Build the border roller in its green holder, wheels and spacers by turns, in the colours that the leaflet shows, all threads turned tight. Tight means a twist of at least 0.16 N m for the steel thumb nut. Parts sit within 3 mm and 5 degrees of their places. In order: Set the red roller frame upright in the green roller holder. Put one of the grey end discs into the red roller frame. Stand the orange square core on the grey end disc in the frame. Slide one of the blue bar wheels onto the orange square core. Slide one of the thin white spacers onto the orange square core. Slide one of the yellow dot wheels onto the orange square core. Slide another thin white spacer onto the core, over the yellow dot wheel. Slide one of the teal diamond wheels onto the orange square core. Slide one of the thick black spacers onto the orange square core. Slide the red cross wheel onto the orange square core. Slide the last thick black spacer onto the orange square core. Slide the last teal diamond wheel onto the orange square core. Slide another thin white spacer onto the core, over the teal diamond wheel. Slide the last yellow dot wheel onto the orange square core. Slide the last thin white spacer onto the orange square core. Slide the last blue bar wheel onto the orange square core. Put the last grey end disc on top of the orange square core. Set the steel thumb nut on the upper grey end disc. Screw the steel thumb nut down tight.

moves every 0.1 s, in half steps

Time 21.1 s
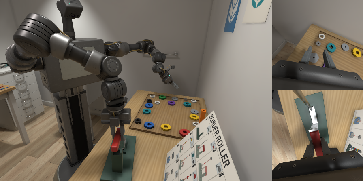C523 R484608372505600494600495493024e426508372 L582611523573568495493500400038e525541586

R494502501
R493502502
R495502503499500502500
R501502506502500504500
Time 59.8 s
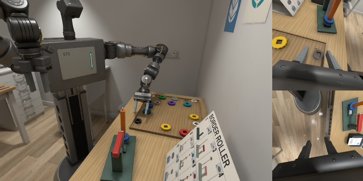C523 R411559381500600500600500493045e350477364 L509622446482568429403500525054e547547543

L559498605500508500500
L559498605500510500500
L559498605500510500500
L560498606500510500497
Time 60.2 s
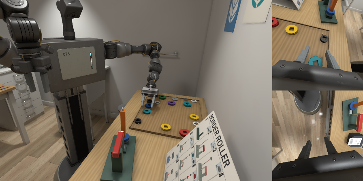C523 R411559380500600500600500493045e350477364 L521622466478568430405500530052e538545568

L559498605500510500500
L559498605500510500500
L560498604500510500500
L560500604500508500496
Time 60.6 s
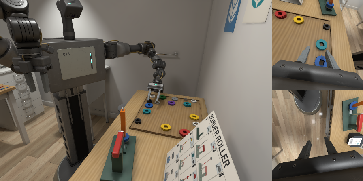C523 R411559380500600500600500493045e350477364 L530621484474568431407500536052e527545584

L555508597503508500500e465506536
L550520587503506500500e475508524
L538532564
L526540544500502500500
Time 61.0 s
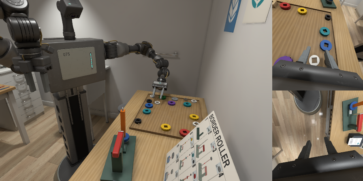C523 R411559381500600500600500493045e350477364 L540624500471568432408500539048e521546590

L514538527
L509526515
L504514508
hold
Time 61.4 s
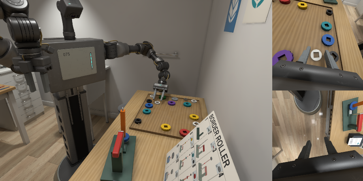C523 R411559380500600500600500493045e350477364 L542630504471568433408500540048e522546589

hold
hold
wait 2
L502514501
L502528501
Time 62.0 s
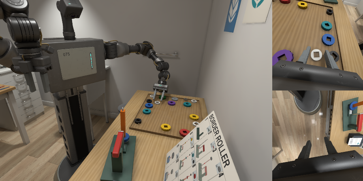C523 R410559380500600500600500493045e350477364 L542631504471568433408500540048e523546589

L500530503
L499522502
L499512502
L499506502
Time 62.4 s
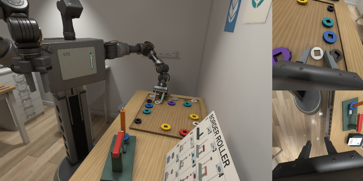C523 R411559380500600500600500493045e350477364 L542635505471568433408500540048e524546587

hold
hold
L500500500500500500460
L500500500500500500460
L500500500500500500460
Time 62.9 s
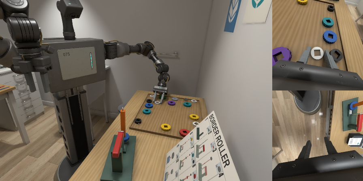C523 R411559380500600500600500493045e350477364 L542635505471568433408500540045e524546587

L500500500500500500460
L500500500500500500490
L500500500500500500490
L500488500500500500490
L498466499
